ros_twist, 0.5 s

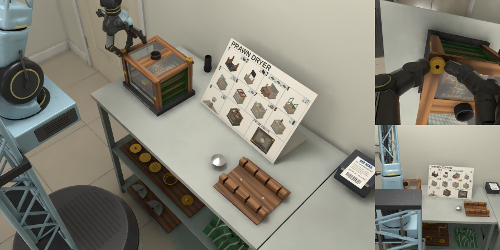R 527 123 201, 8 0 -100, 99 8 8, 20, tips 0 -23 176, 30 99 175, 0 20 177, -30 95 176. Camera -138 -921 1066, 47 48 -74, 71 -71 0

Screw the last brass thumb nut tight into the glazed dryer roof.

twist: {linear: {x: 0.001, y: -0.002, z: 0.000}, angular: {x: 0.00, y: 0.00, z: -0.12}}
gripper: {position: 0.004}
thumb: {thumb_x: 0.000, thumb_y: 0.000, thumb_z: 0.000}
index: {index_x: 0.000, index_y: 0.000, index_z: 0.000}
middle: {middle_x: 0.000, middle_y: 0.000, middle_z: 0.000}
ring: {ring_x: 0.000, ring_y: 0.000, ring_z: 0.000}
